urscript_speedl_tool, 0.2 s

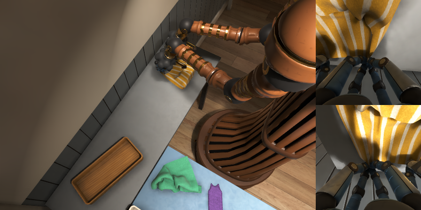R -1 1297 959, -31 94 16, -91 -25 -33, 0, tips 0 -9 179, 15 3 179, 3 10 181, -9 1 183. L -66 1300 830, -31 94 14, 33 24 -91, 0, tips 0 9 179, 14 -2 179, 1 -10 181, -10 -1 184. Base. Camera 1347, -6 91 41, 100 6 0

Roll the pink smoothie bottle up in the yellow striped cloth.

speedl(in_tool([-0.007, 0.010, -0.049, 0.00, 0.00, 0.00]), a=5) # right
rq_move(255) # right
set_thumb([0.000, 0.000, 0.000]) # right
set_index([-0.007, 0.000, -0.004]) # right
set_middle([0.000, -0.007, -0.005]) # right
set_ring([0.009, 0.000, -0.005]) # right
speedl(in_tool([-0.006, -0.006, -0.044, 0.00, 0.00, 0.00]), a=5) # left
rq_move(255) # left
set_thumb([0.000, 0.000, 0.000]) # left
set_index([0.000, 0.000, 0.000]) # left
set_middle([0.000, 0.000, 0.000]) # left
set_ring([0.000, 0.000, 0.000]) # left
set_base([0.000, 0.000, 0.00])
